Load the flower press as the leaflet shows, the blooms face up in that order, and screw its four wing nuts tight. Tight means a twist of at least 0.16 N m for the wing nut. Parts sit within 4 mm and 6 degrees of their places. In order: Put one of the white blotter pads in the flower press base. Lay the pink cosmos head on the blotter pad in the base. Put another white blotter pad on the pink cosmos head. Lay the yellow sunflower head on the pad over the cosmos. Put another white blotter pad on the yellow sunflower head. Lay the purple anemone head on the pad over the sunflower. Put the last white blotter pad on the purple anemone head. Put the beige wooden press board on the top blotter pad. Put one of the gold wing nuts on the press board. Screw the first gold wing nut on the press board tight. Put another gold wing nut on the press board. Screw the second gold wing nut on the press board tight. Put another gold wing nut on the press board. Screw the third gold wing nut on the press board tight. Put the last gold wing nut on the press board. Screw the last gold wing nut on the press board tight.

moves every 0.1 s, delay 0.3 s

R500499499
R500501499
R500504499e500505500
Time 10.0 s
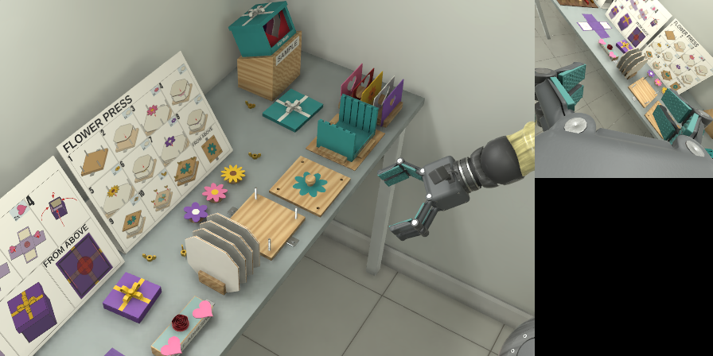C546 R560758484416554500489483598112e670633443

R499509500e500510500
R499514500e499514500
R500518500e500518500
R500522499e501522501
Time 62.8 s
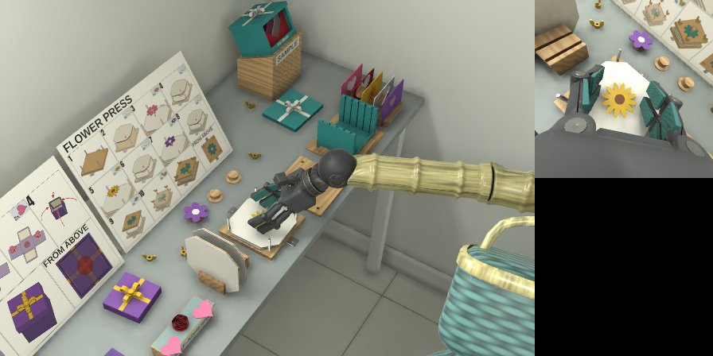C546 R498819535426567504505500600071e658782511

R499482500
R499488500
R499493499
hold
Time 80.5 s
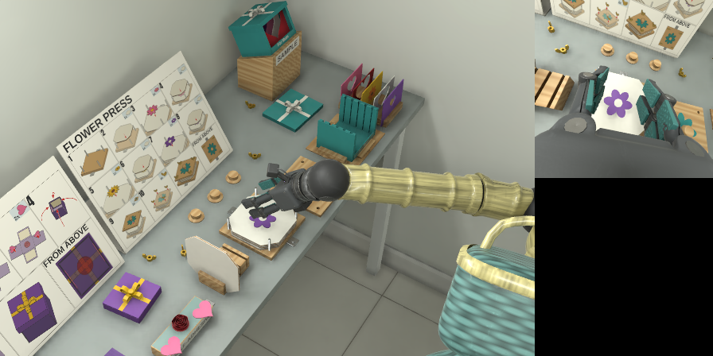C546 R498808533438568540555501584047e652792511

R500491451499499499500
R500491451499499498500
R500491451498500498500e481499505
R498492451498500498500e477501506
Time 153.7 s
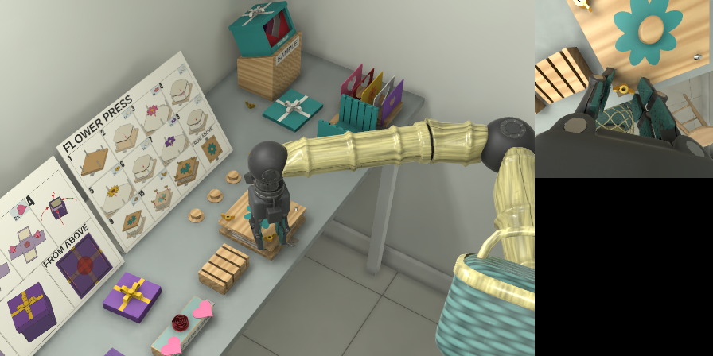C546 R503817514500600500592500538040e623751519

R499500500500449500500
R500500500500449500500
R500500499500449500500e501504500
R500499499499449500500
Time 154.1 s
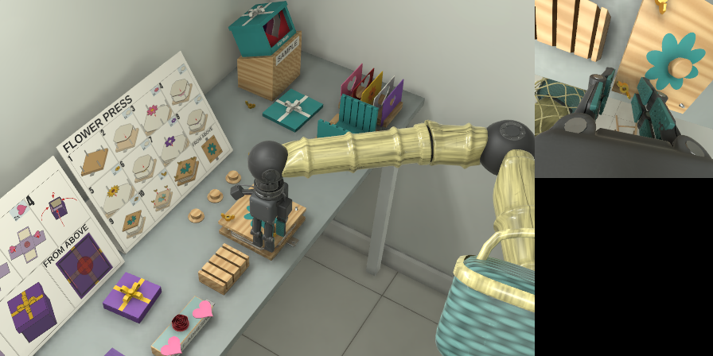C546 R503816514500600500540500592040e623753519

R500500500499449500500e500506501
R499500500500449500500
R500501499500449500500e500503500
R500500499500448500500
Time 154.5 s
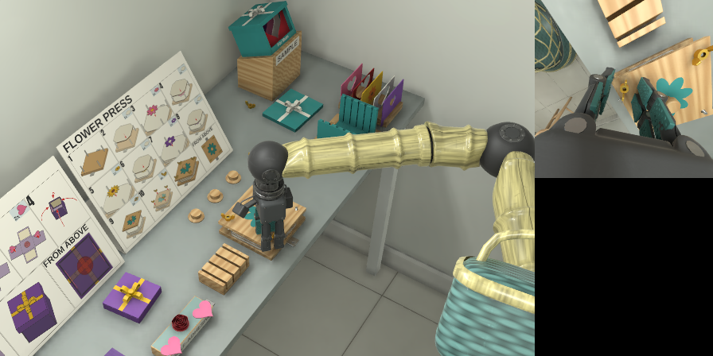C546 R503816514500600500465501594040e623754519

R500499500500449500500e500505500
R499498500500449500500
R499500500500449500500
R500500500500449500500e500503501
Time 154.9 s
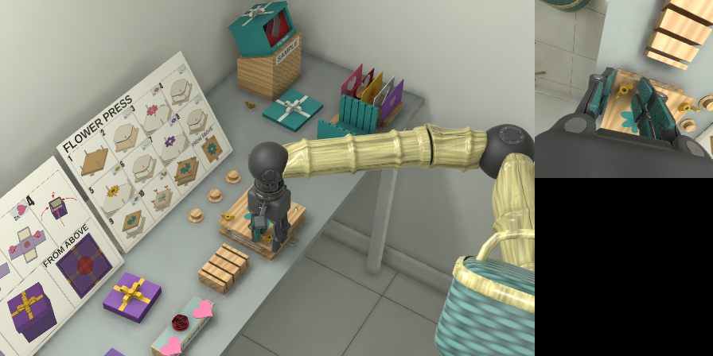C546 R503817514500600500410500543040e623756519

R500500500499449500500
R500501499499449500500e500503500
R500501499500449500500
R500499500500449500500e499504500
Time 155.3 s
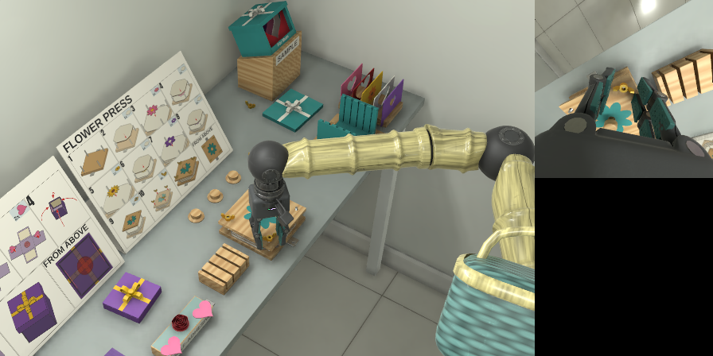C546 R503816514500600500405500468040e623757519

R500498500500449500500
R500501499500454500500
R500500500500472500500
hold
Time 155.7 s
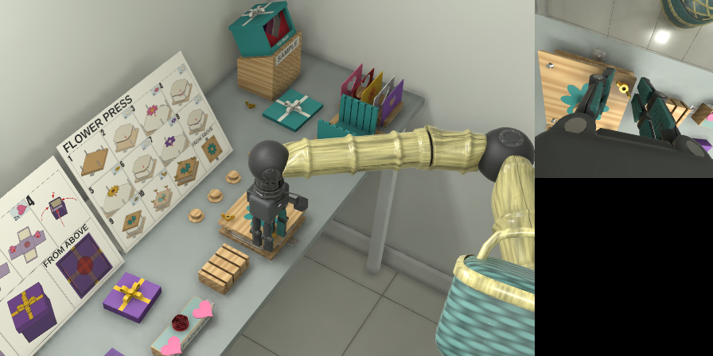C546 R503816514500600500463500407040e623758519

hold
R499499499500500500460
hold
hold
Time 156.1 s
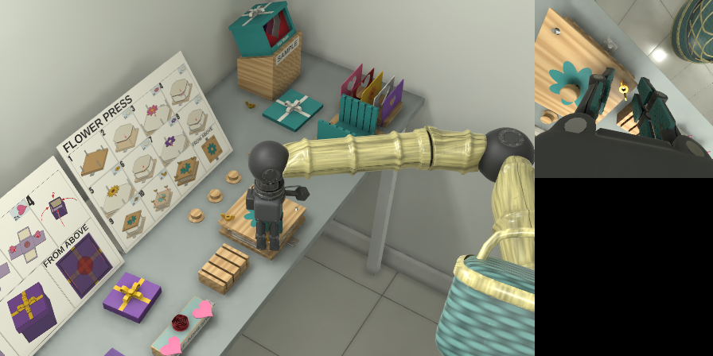C546 R503817514500600500487500401040e623758519

R500500500
hold
hold
hold
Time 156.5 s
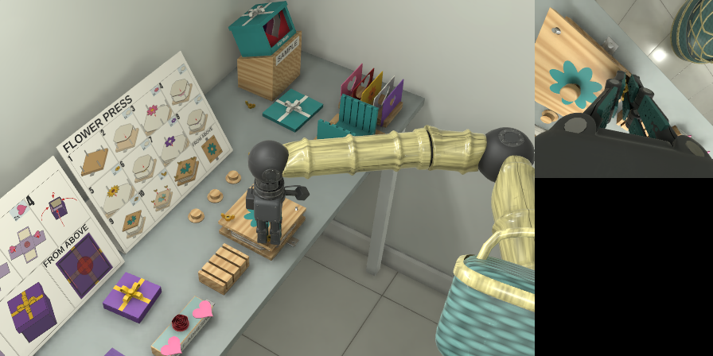C546 R503816514500600499487499401008e623758519

R500500499500514500500e499502500
R500500499500534500500
R500500499501547500500e499500500
R499500499501551500500
R499500499500552500500
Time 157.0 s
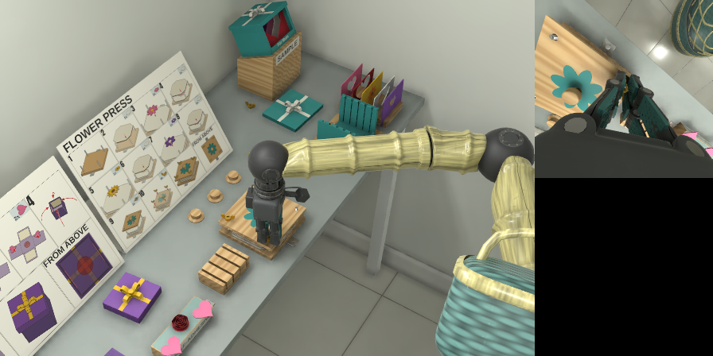C546 R503816514500600500472500404008e623758519

R499500499500552500500e500499500
R500500499500552500500
R500500499500551500500
R500500499501551500500e499499500
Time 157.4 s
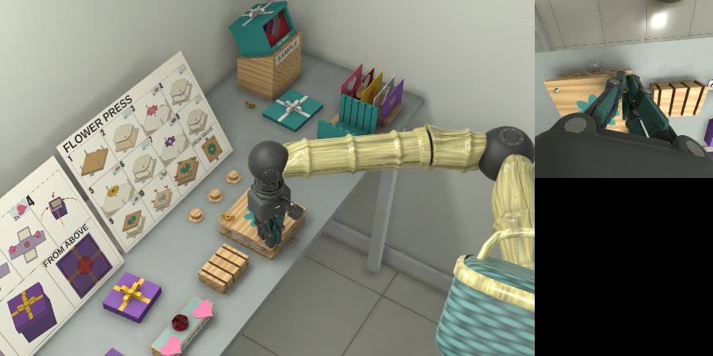C546 R503816514500600500414500450008e623757519

R499500499501551500500
R499500499500551500500
R499500499500552500500
R500500499501552499500e499499500
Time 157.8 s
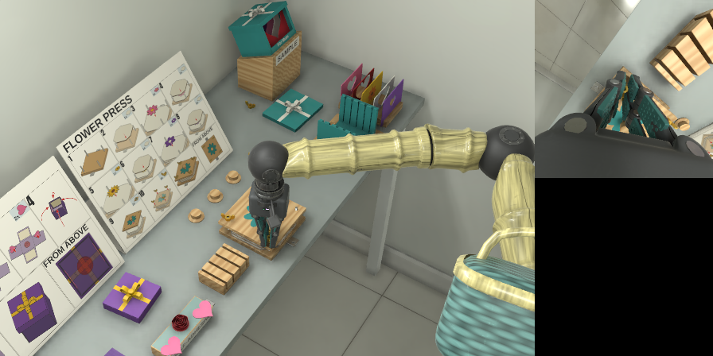C546 R503816514500600500403500524008e623757519

R500500499500551499500
R500500499500551500500
R500500499501551500500
R500500499500552499500e499499500
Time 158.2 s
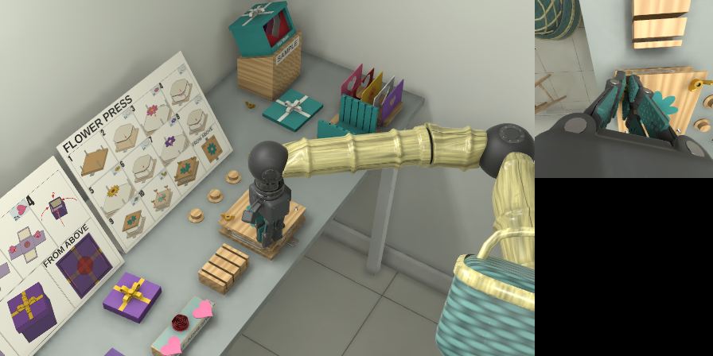C546 R503816514500600500447500585008e623755519

R499500499500552500500
R499500499501551500500
R500500499500551499500
R500500499500551500500e500499500
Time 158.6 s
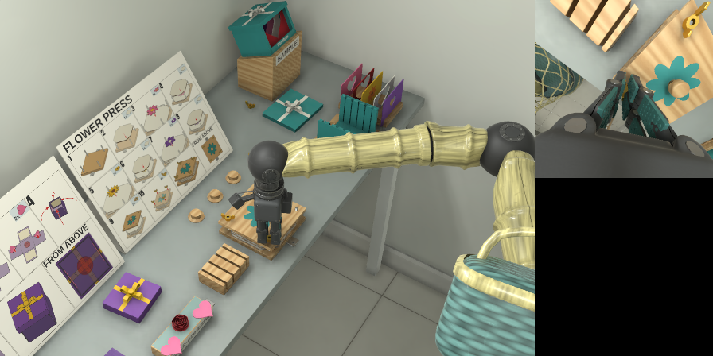C546 R503817514500600500521500598008e623754519

R500500499501552500500
R500500500500552500500
R500500500500551499500e499495499
R500500499501551499500
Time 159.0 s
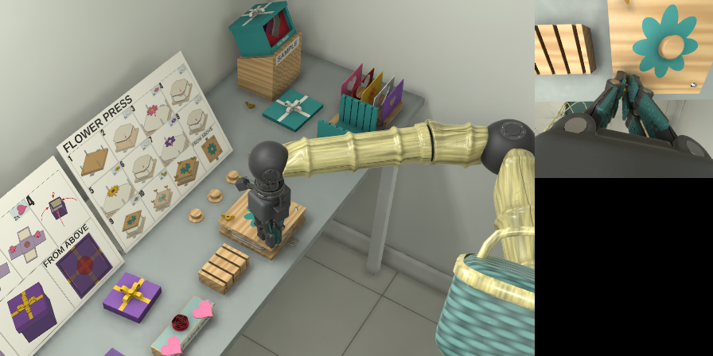C546 R503817514500600500583500556008e623752519

R500500499501552500500e499498500
R500500499500551500500
R500500500500551500500
R500500500501552499500e498495499
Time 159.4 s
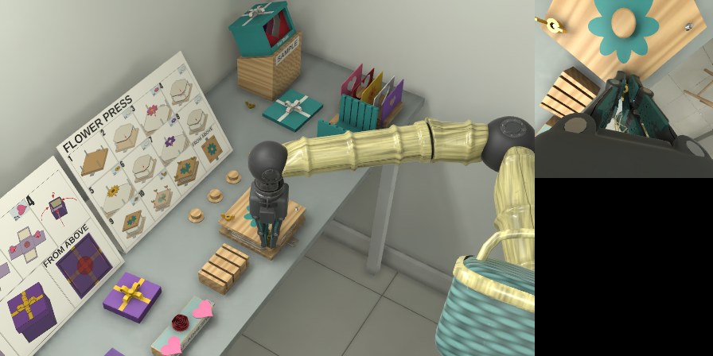C546 R503817514500600500598500482008e623750518

R500500500501551499500
R500500500500536500500
R500500500500516500500
hold
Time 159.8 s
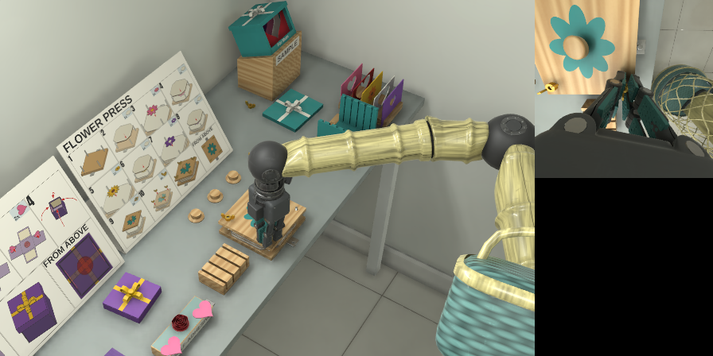C546 R503817514500600500558500419008e623748518

hold
R500500500500499500532
hold
R500500499500499500500
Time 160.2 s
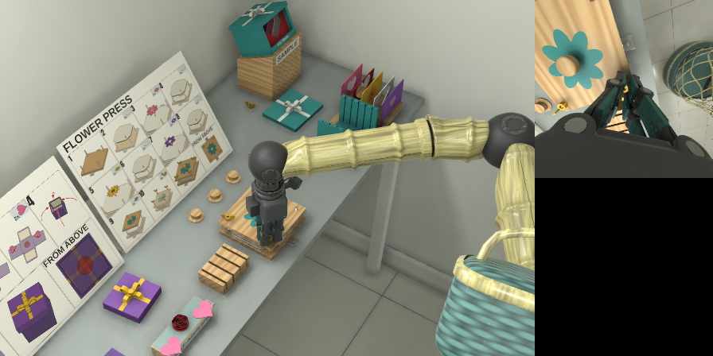C546 R503817514500600499538500407008e623747518

R499500499500495500500
R499500500500478500500e499505501
R500500500500459500500
R500500500500450500500
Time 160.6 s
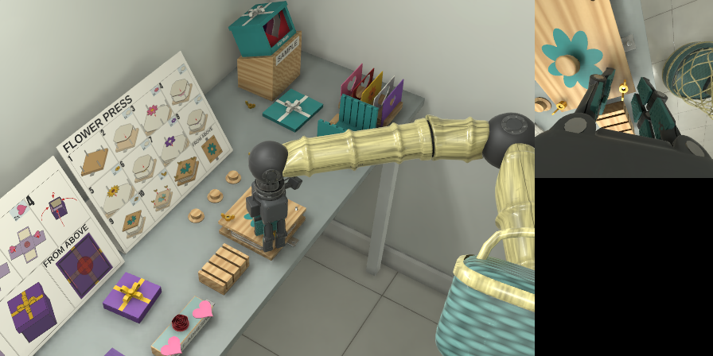C546 R503817514500600499539499408040e623747518

R500499499500449500500e500504500
R499499499500449500500
R500500500500449500500e500506501
R500499500500449500500
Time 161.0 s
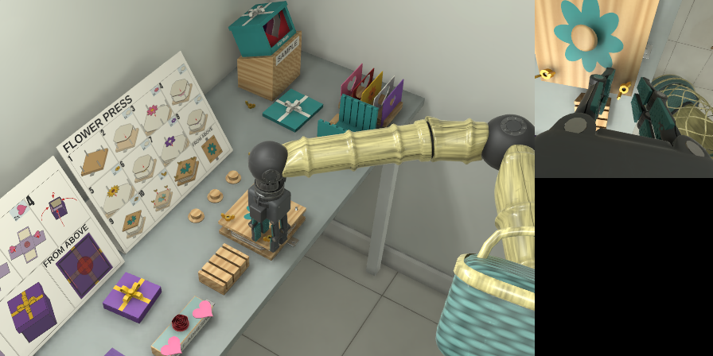C546 R503817514500600500584500446040e623749518

R500500499500449500500e500507501
R499501499500449500500
R500500500500449500500
R500499500500449500500
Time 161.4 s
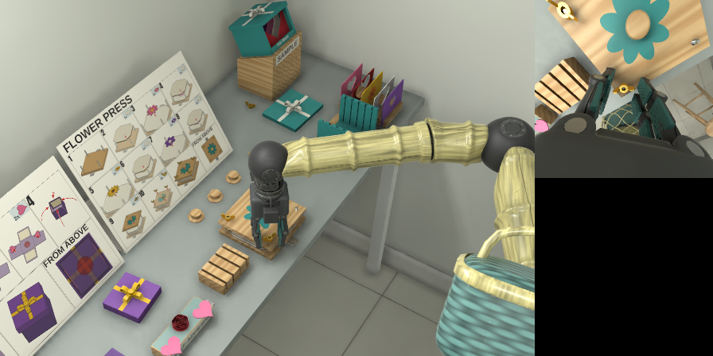C546 R503817514500600500598500520040e623750519

R500499499499449500500e500504500
R500500500499449500500
R500501500500449500500e500506501
R499499500500449500500
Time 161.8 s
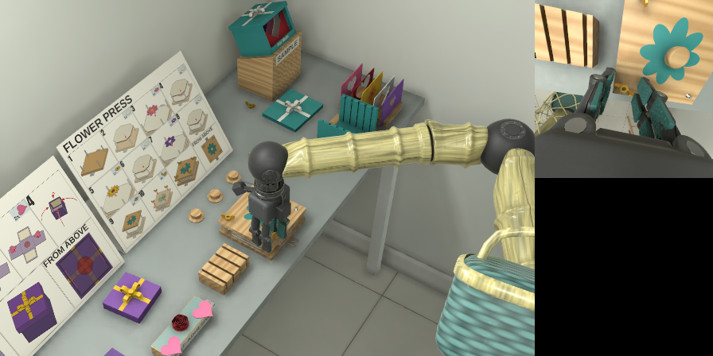C546 R503817514500600500557500582040e623752519

R499500499500449500500e499504500
R500501500500448500500
R501500500500449500500
R500498499499449500500e500504501
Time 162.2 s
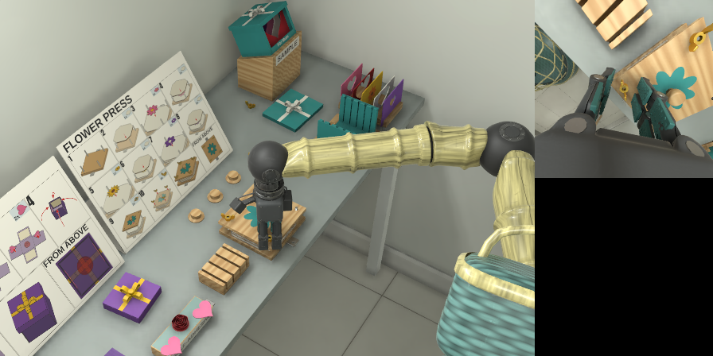C546 R503817514500600500484500599040e623754519

R499500499499449499500
R499501500500449500500
R500501500500449500500e500504500
R500499500500449500500
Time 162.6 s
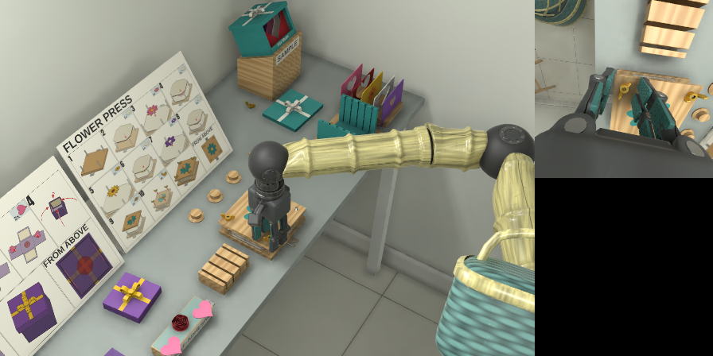C546 R503816514501600499414501552040e623756519

R500500500500449500500
R499499499500449500500e500504500
R500500499499449500500
R500500500499448500500
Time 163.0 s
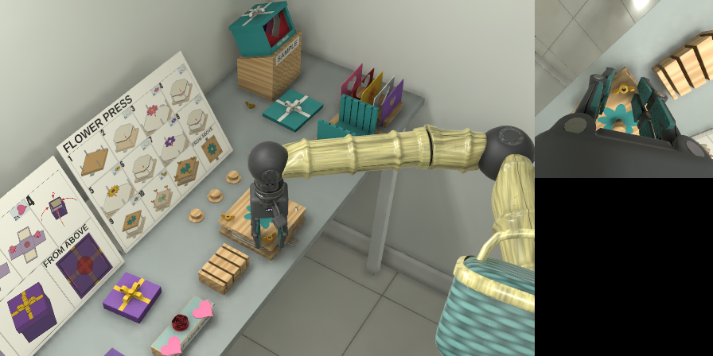C546 R503817514500600500401500487040e623757519

R500499500500449500500
R500500499500449500500e500504501
R499500500500454500500
R500501500500473500500
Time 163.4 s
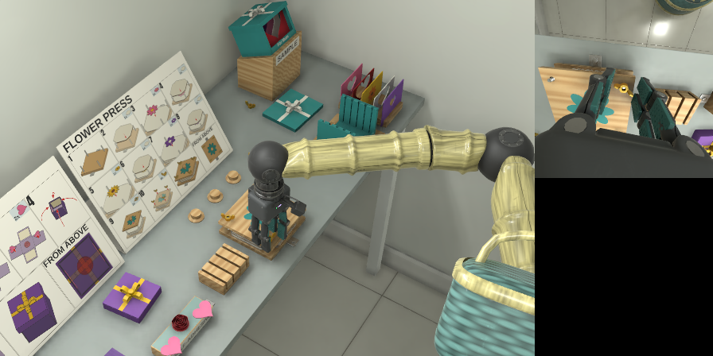C546 R503817514500600499438500421040e623758519

R500501499500490500500
hold
hold
R500500500500501500460
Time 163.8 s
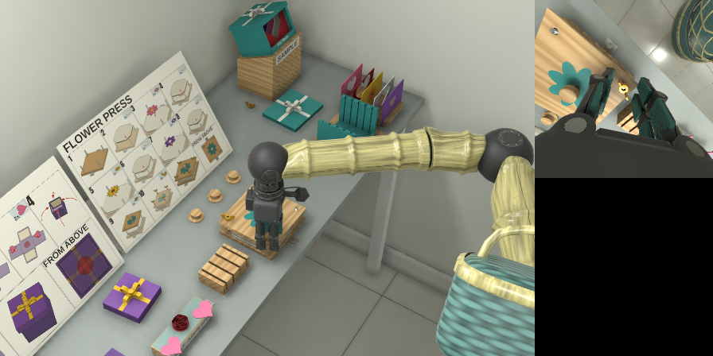C546 R503817514500600500486500401040e623759519

hold
hold
hold
R499500499500505500500
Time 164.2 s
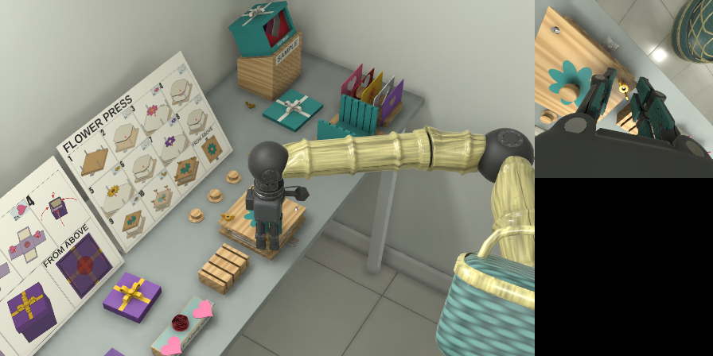C546 R503817514500600500487500401028e623759519

R500500499500523500500
R500500499500542500500e500502500
R500500499500550500500
R500500499500551500500
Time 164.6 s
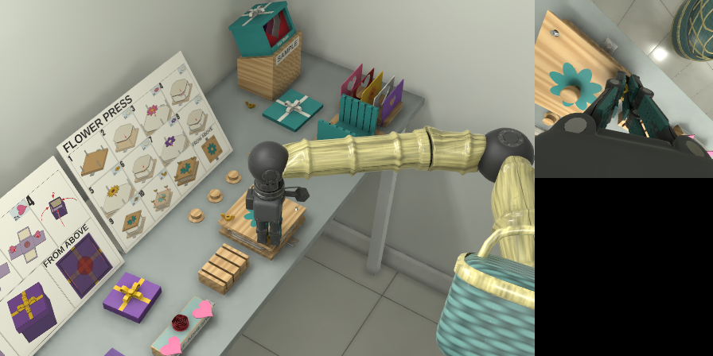C546 R503817514500600500472500404008e623758519

R499500499500551500500
R499500499500552500500e499500500
R500500499501552500500
R500500499501551500500
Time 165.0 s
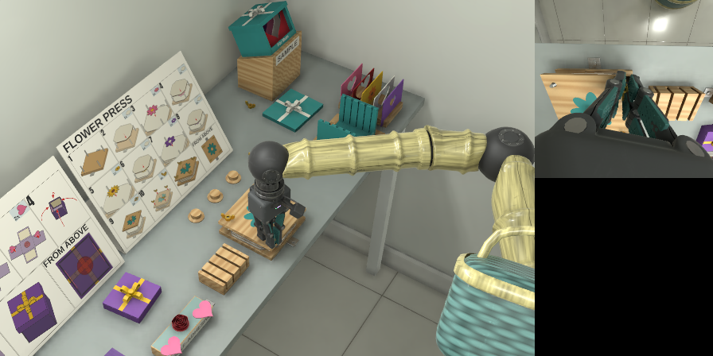C546 R503817514500600500414500449008e623757519

R500500499500551499500e499498500
R499500499500551499500
R499500499501552500500
R500500499501551500500e500499500
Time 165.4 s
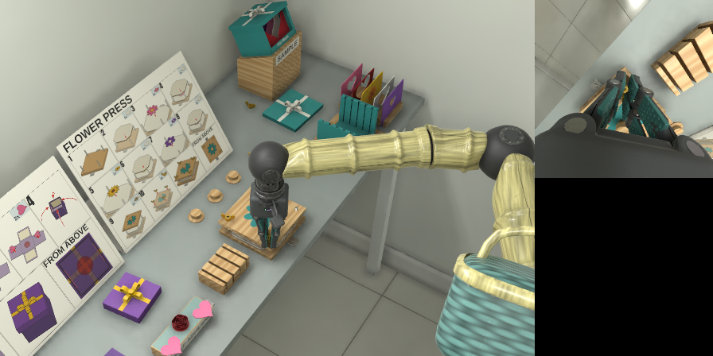C546 R503817514500600500401500514008e623757519

R500500499500551500500
R500500499500551500500
R500500499501551499500
R499500499500551499500e498499500
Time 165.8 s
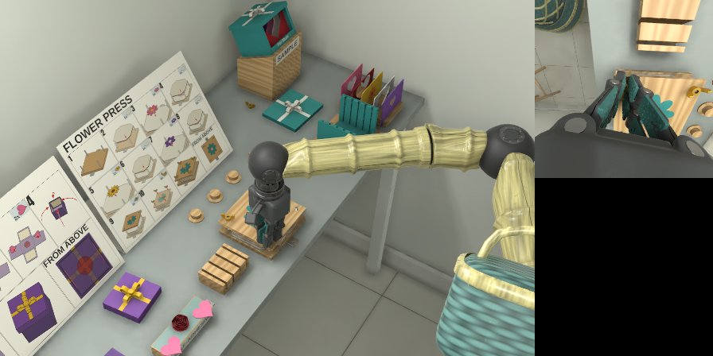C546 R503817514500600499447500585008e623756519

R499500499500552500500
R500500499500552500500
R500500499500551499500e499495499
R500500499500551499500
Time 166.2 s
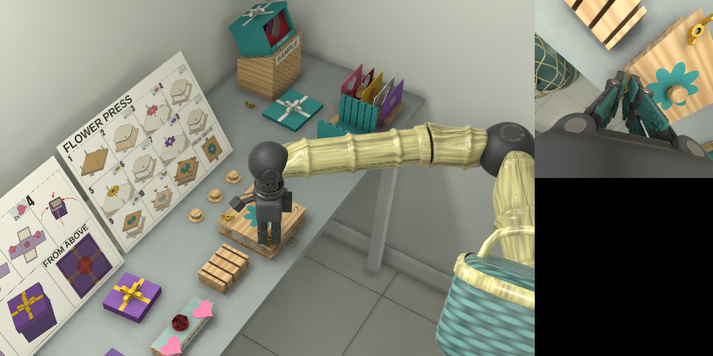C546 R503817514500600500511500599008e623754519

R500500499501551500500e499498500
R500500499501552500500
R500500500500552500500
R500500500500551499500e499496499
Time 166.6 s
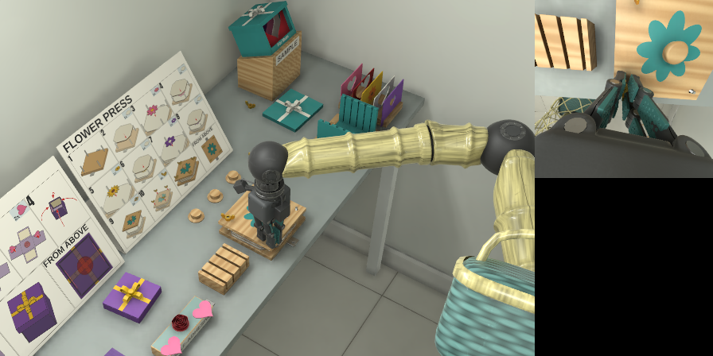C546 R503817514500600500577500564008e623752519

R500500499500551499500
R500500499501552500500e499498500
R500500499501551500500
R500500500500551500500
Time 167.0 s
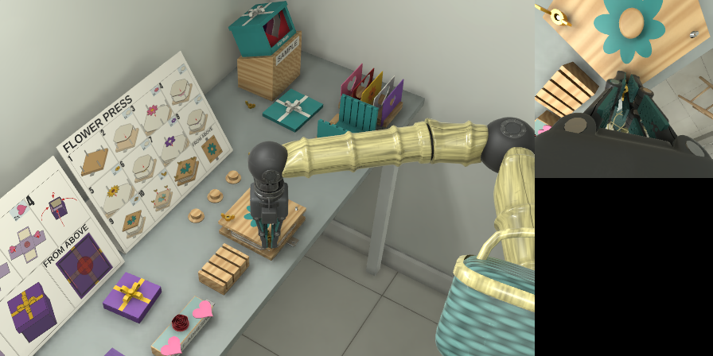C546 R503817514500600500600500492008e623751519

R500500500500552500500e498496499
R500500500500545499500
R500500500500526499500
hold
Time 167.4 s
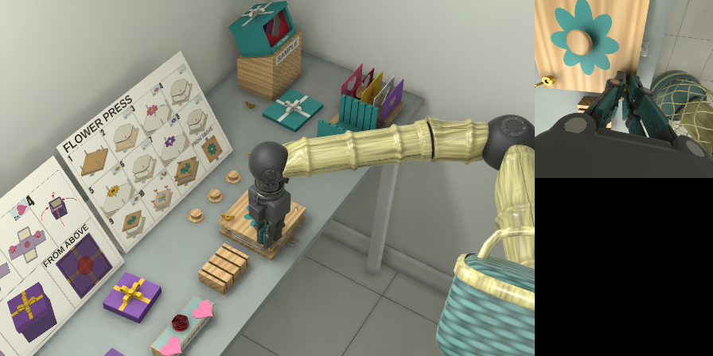C546 R503817514500600500558500419008e623748518

hold
R500500500500499500532
hold
hold
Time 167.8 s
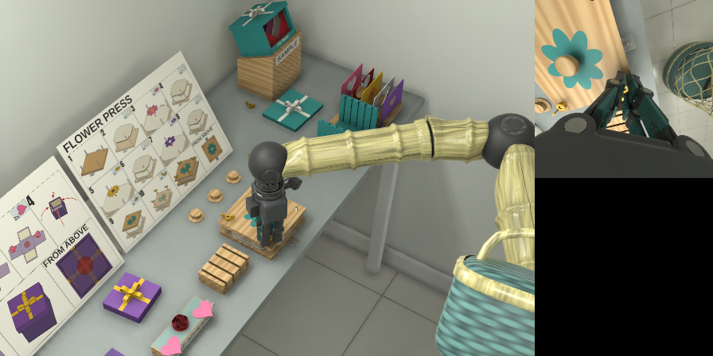C546 R503817514500600499538499408008e623748518

R499500499500495499500
R499500499500478500500
R500500500500459500500e501506501
R501499500500450500500
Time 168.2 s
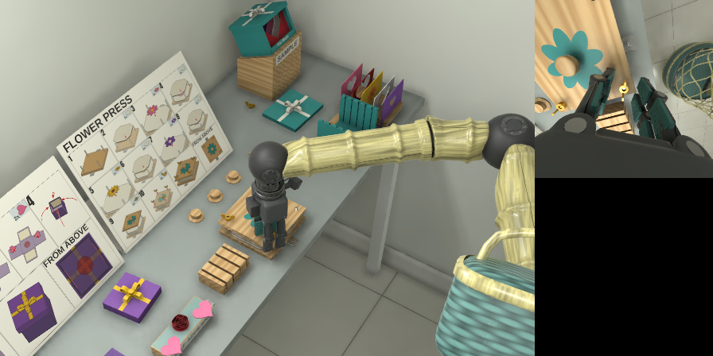C546 R503817514500600499540499408040e623748518

R500500500500449500500
R499499499500449500500e500506501
R499499499500449500500
R500500500500449500500
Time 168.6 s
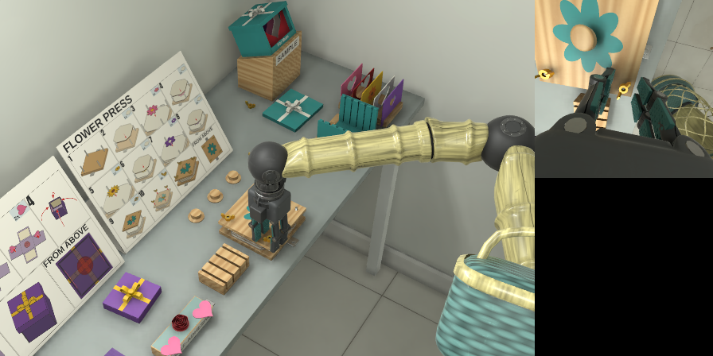C546 R503817514500600500585499447040e623749518

R500500500499449500500e501504500
R500500499499449500500
R500500500500449500500e500506501
R499499500500449500500
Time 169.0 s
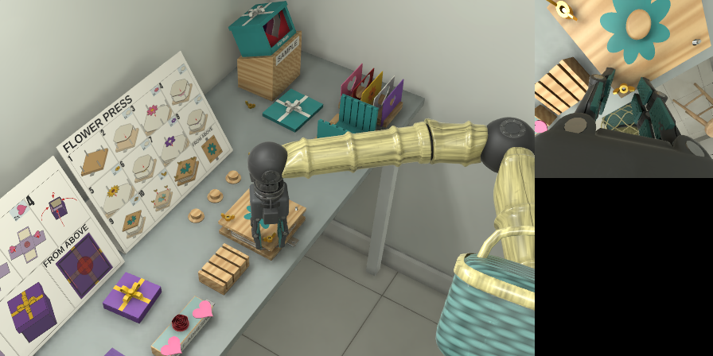C546 R503817514500600500598500520040e623751519

R499500499500449500500
R500501499500449500500e501506500
R500500500499449500500
R500500500499449500500
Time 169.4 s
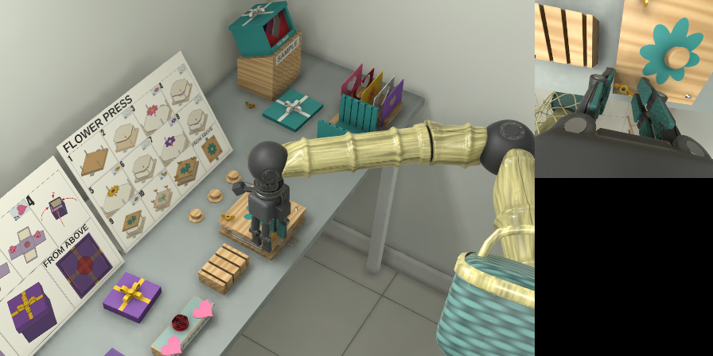C546 R503817514500600500556500583040e623753519

R499499500500449500500e500502500
R500500499500449500500
R500500499499449500500e500505501
R500499500500449500500
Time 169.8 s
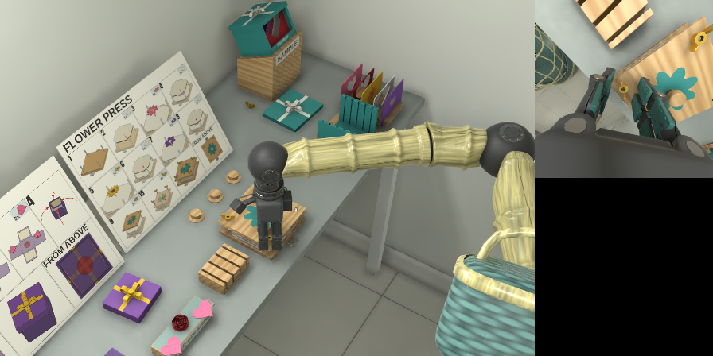C546 R503817514500600500483500599040e623754519

R500500500500449500500e500503500
R500501499500449500500
R500500500500449500500
R499498500500449500500e499503501
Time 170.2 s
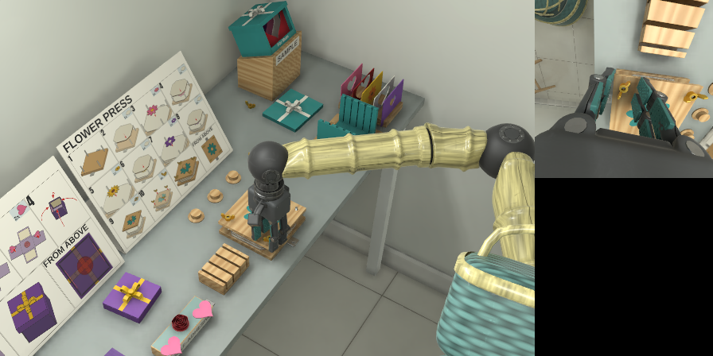C546 R503817514500600500419500559040e623755519

R499499499500449500500
R500501500499449500500e500503500
R500502500499449500500
R500499500500448500500e499504500
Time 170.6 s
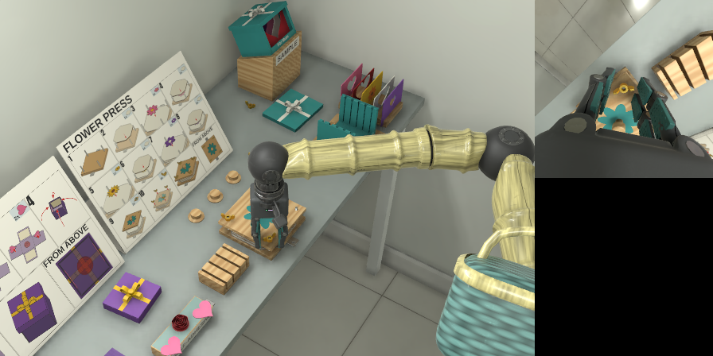C546 R503817514500600500401500487040e623757519

R499498499500449500500
R500500499500449500500
R500500500500454500500e500502500
R500500500500472500500
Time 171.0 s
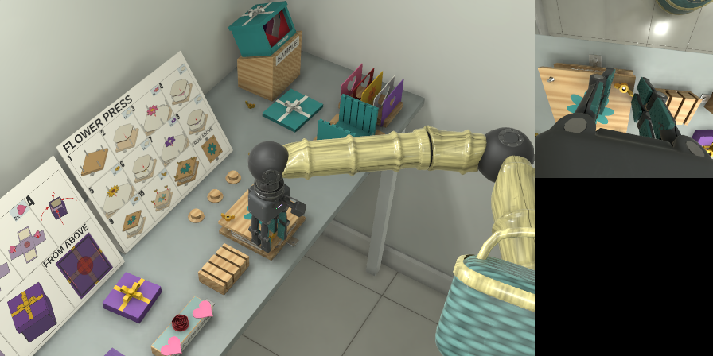C546 R503817514500600500438500421040e623758519

hold
hold
hold
R500500500500500500460
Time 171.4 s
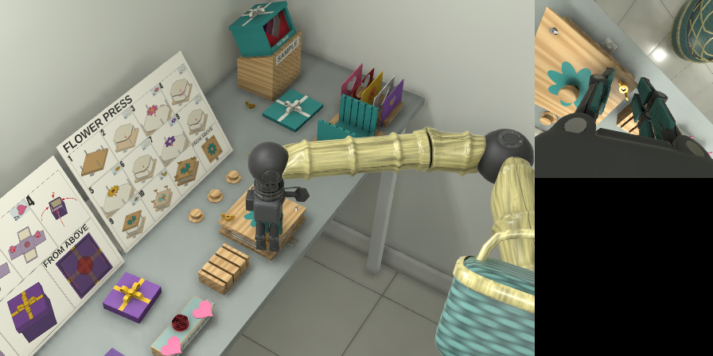C546 R503817514500600500487500401040e623759519

hold
hold
R500499499
R500499499500505500500
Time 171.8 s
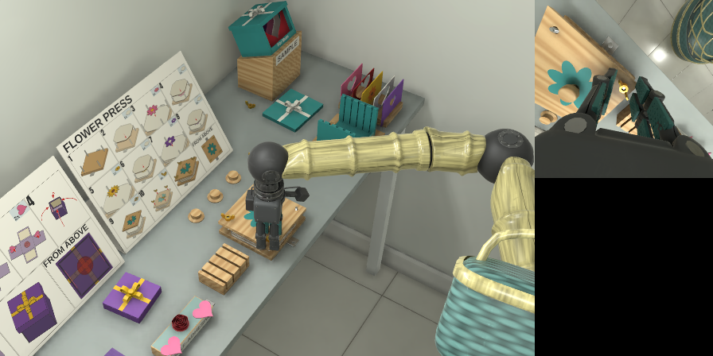C546 R503817514500600500487500401024e623759519

R500499499500523500500
R500499499500542500500e499500500
R499499499500550500500
R500499499500551500500
